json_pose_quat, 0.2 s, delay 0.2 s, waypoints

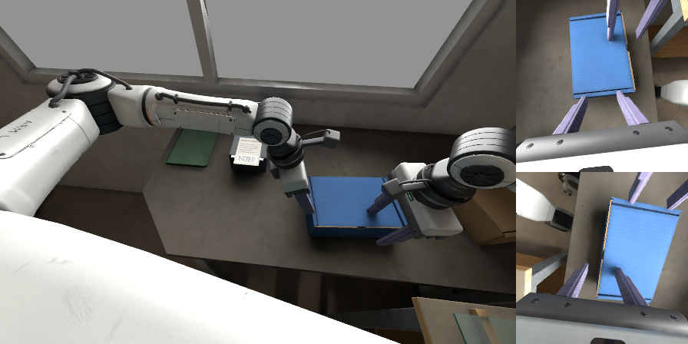R 395 -201 828, 6 2 -100, 96 28 6, 66. L 424 -23 830, 11 -38 -92, -95 -31 1, 70. Base. Head 17 53. Camera 139 22 1271, 58 18 -80, 30 -96 0
{"right": {"position": [0.395, -0.201, 0.828], "rotation": [0.018, 0.601, 0.799, 0.024], "gripper": 0.066}, "left": {"position": [0.424, -0.023, 0.830], "rotation": [0.122, 0.793, -0.575, 0.160], "gripper": 0.070}, "base": [0.000, 0.000, 0.000], "head": [0.300, 0.921]}

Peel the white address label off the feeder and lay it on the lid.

{"right": {"position": [0.395, -0.201, 0.858], "rotation": [0.016, 0.601, 0.799, 0.021], "gripper": 0.060}, "left": {"position": [0.434, 0.012, 0.880], "rotation": [0.067, 0.790, -0.590, 0.152], "gripper": 0.065}}
